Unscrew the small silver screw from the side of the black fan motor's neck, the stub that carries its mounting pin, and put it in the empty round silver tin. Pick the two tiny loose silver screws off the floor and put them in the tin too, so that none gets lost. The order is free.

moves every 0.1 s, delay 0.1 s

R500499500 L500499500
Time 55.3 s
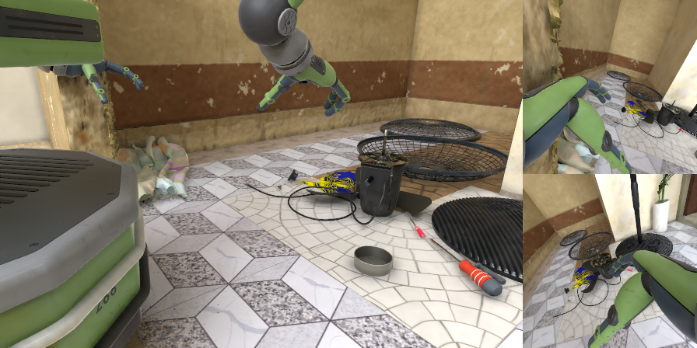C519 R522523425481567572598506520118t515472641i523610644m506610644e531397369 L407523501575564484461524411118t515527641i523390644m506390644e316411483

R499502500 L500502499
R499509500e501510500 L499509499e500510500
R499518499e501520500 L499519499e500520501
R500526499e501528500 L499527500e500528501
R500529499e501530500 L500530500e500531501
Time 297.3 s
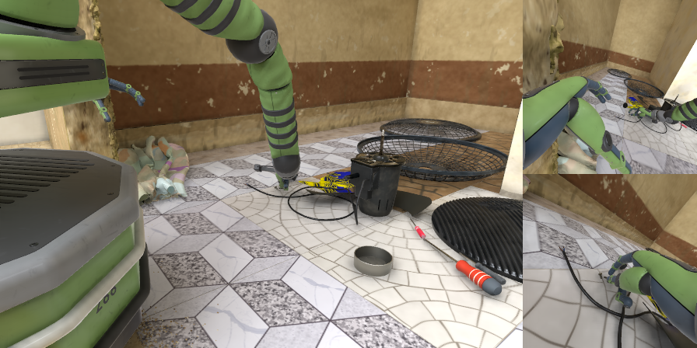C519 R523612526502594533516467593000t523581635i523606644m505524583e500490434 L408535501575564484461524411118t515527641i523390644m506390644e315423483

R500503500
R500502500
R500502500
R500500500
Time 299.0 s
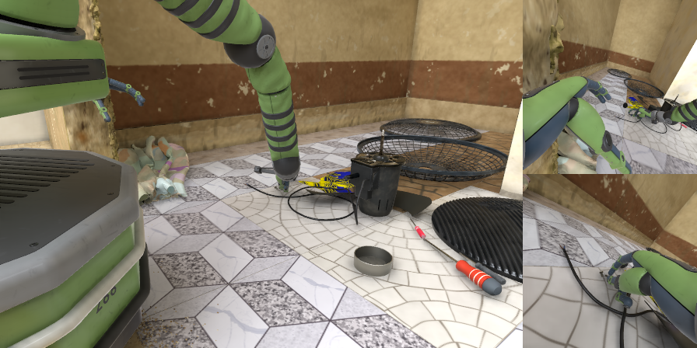C519 R524613526502594533516467593000t523582634i523606644m505524583e499492434 L408535501575564484461524411118t515527641i523390644m506390644e315423483

R500498500
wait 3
Ri500495500
hold
hold
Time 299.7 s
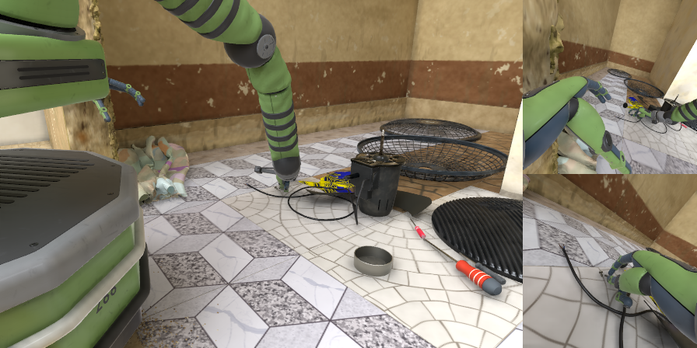C519 R524613526502594533516467593000t523582634i523605644m505524583e499492434 L407535501575564484461524411118t515527641i523390644m506390644e315423483

hold
hold
Ri499499501
hold
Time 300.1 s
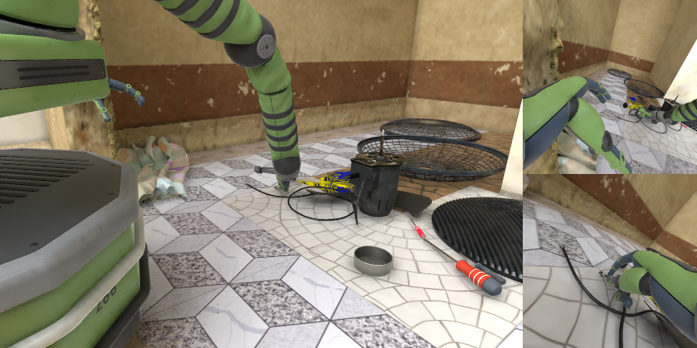C519 R524613526502594533516467593000t523582634i523601643m505524583e499492434 L407535501575564484461524411118t515527641i523390644m506390644e315423483

Ri499498501
hold
hold
Ri501499499
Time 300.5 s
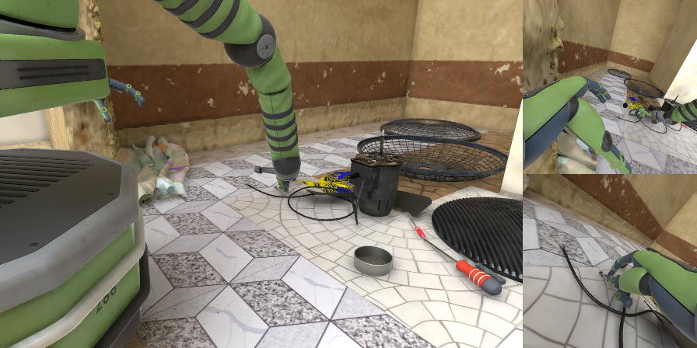C519 R524613526502594533516467593000t523582634i522601644m505524583e499492434 L407535501575564484461524411118t515527641i523390644m506390644e315423483

Ri501501499
Rt500501500i502501499
Rt500502499i502499499
Ri500498500
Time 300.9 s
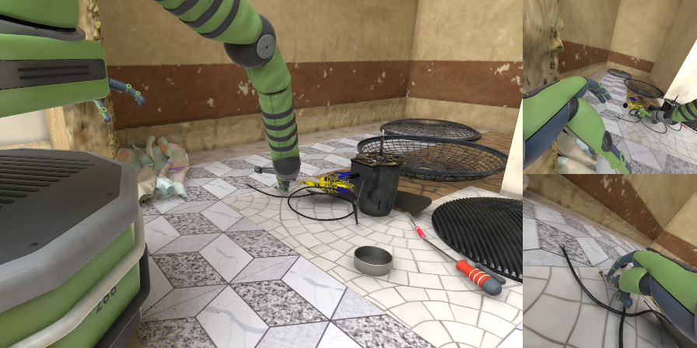C519 R524613526502594533516467593000t523582634i524601643m505524583e499492434 L408535501575564484461524411118t515527641i523390644m506390644e315423483

hold
Rt501502499i497497501
Ri497497502
Ri497496502
